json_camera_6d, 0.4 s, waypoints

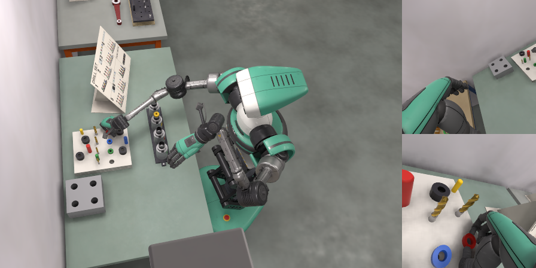R -502 -7 2079, -8 51 85, -79 -55 26, 13, tips 17 27 106, 17 66 108, 6 44 67, -10 40 59, -21 40 53. L -66 81 1466, -8 52 85, 92 -29 26, 96, tips 15 12 123, 21 -106 124, 4 -106 125, -13 -107 122, -28 -104 102. Base. Camera 1834, 8 -52 -85
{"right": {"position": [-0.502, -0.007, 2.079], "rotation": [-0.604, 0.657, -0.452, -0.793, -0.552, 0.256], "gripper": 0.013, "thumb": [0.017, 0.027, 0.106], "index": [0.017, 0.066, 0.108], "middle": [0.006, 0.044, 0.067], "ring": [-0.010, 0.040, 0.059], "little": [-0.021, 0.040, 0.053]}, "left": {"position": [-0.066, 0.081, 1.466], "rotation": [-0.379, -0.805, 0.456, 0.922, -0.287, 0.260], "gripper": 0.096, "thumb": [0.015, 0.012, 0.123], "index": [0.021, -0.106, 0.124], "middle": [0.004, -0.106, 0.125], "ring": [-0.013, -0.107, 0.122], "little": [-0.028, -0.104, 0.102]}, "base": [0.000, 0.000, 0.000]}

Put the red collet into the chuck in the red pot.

{"right": {"position": [-0.500, -0.019, 2.058], "rotation": [-0.604, 0.657, -0.451, -0.793, -0.552, 0.257], "gripper": 0.000, "thumb": [0.017, 0.033, 0.104], "index": [0.019, 0.059, 0.105], "middle": [0.006, 0.045, 0.063], "ring": [-0.011, 0.042, 0.056], "little": [-0.021, 0.041, 0.051]}, "left": {"position": [-0.066, 0.081, 1.467], "rotation": [-0.379, -0.805, 0.456, 0.922, -0.287, 0.260], "gripper": 0.096, "thumb": [0.015, 0.012, 0.123], "index": [0.021, -0.106, 0.124], "middle": [0.004, -0.106, 0.125], "ring": [-0.013, -0.107, 0.122], "little": [-0.028, -0.104, 0.102]}, "base": [0.000, 0.000, 0.000]}
